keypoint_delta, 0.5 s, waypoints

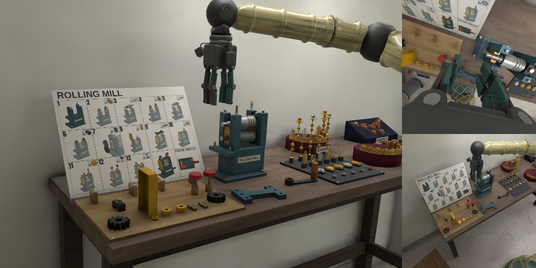R 54 152 1170, 0 100 0, 82 0 58, 44. Base. Camera 400, 1 22 98, 100 -4 0

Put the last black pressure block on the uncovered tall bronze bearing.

R363551366501500497498500502
